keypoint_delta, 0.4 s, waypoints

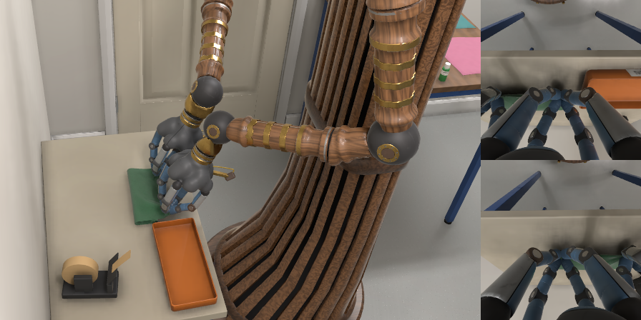R -107 1181 1256, -40 91 -10, -44 -30 -85, 5, tips 0 -12 179, 13 0 179, 0 13 179, -13 1 180. L -69 1182 1117, -40 91 -10, 80 30 -52, 3, tips 0 11 178, 12 0 178, -1 -12 177, -12 -1 178. Base. Camera 1213, 7 67 74, 99 -10 0

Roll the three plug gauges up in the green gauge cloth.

R500500500508505514493495486t500491500i508500500m500509500r491499499 L500500500513505492488495508t500510501i508500500m501491501r492501500
